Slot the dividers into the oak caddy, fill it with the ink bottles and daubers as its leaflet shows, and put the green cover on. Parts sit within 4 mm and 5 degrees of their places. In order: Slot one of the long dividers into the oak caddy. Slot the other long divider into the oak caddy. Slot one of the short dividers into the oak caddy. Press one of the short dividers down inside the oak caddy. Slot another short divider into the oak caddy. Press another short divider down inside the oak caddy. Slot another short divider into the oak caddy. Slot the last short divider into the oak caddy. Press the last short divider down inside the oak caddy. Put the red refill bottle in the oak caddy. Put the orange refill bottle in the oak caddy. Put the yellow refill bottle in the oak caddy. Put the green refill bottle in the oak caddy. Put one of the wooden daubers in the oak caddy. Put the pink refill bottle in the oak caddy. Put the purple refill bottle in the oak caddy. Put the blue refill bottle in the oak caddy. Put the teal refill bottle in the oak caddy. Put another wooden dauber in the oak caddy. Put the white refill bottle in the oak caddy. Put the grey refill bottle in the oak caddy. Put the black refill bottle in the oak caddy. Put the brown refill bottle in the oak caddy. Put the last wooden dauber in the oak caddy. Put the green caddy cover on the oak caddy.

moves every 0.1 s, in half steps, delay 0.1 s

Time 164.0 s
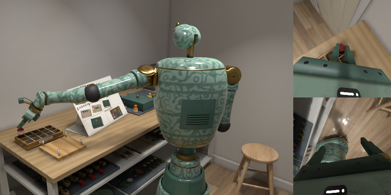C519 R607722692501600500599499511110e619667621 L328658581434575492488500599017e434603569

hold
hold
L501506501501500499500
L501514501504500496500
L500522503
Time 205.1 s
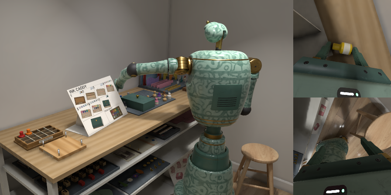C519 R664722759501600500599499511110e676666688 L418679716443575467449500586067e480598682

hold
L501500498500500500460
L501500498500500500460
L500498500500500500460
L500498500500500500490
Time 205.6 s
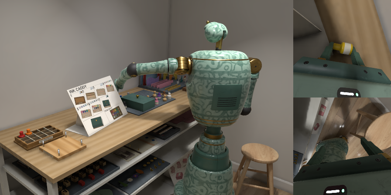C519 R664722759501600500599499510110e676666688 L418679716443575467449500586052e480598682

L500498500500500500490
L501490498500500500490
L500480500
L498470506
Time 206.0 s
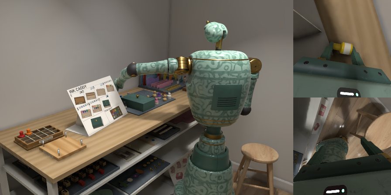C519 R664722759501600500599499510110e676666688 L418677716443575467449500586052e480597681

L495460515
L495442524
L494426534500500500500
L506424548503502497500
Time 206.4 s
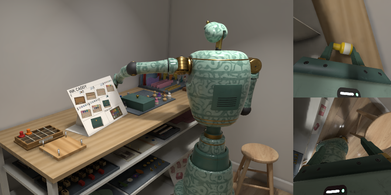C519 R664722759501600500599499510110e676666688 L417667720443575467449500586052e480595681

L523434562502506494500
L545458573505512491500
L565480581506514487500e502494528
L575494581507514485500
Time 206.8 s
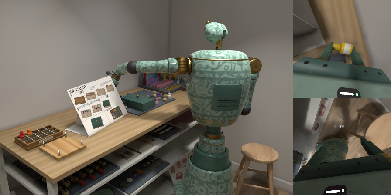C519 R664722759501600500599499510110e676666688 L426656736447580474456500590052e480593685

L577500583507516485500
L578502581506516484500
L581502581506516484500
L579502580506516484500
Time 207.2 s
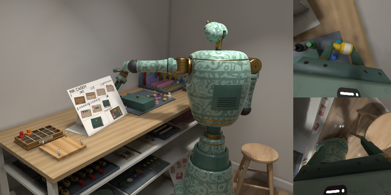C519 R664722759501600500599499510110e676666688 L443656754454587484467500594052e481594693

L579502580504518483500
L581500581504518483500
L579500580504516483500
L579500580504516483500
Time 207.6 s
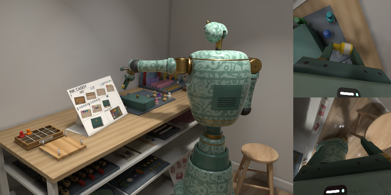C519 R664722759501600500599499510110e676666688 L460656771464593492479501598052e485596704

L579500580504516483500e528502562
L579500580503516484500e533498563
L579500577503516484500
L579500577502516483500
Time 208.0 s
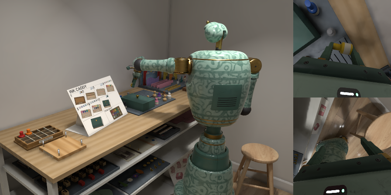C519 R664722759501600500599499510110e676666688 L477657789475597497491500600052e492596718

L573504571502516483500
L558522556502512489500
L541542538502508491500
L521552521
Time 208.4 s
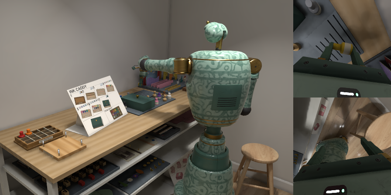C519 R664722759501600500599499510110e676666688 L490662801485599499500501600052e502599730

L508552509501502498500
L500540500
L500526497
hold
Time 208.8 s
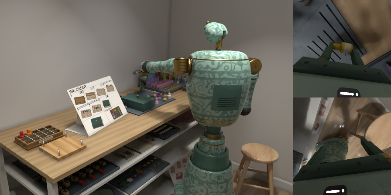C519 R664722759501600500599499510110e676666688 L491671802485599500501500600052e505604731

hold
hold
L500508500
L500516500
L500518500
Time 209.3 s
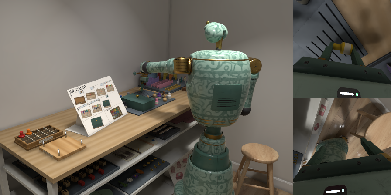C519 R664722759501600500599499510110e676666688 L491672802485599500501500600052e505604731

L498516499500500500514
hold
L501502498
hold
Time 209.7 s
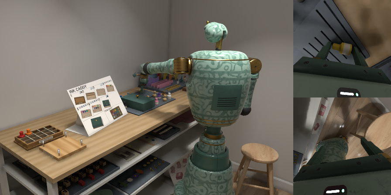C519 R664722759501600500599499510110e676666688 L491675802486599500501500600066e506606732

hold
L500490500
L500478500
L501462498501496498500
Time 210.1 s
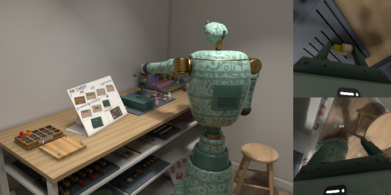C519 R664722759501600500599499510110e676666688 L491674802485599500501500600066e506606732

L501452496501490496500
L502462494499480489500
L502478494500474484500
L504490495503470481500
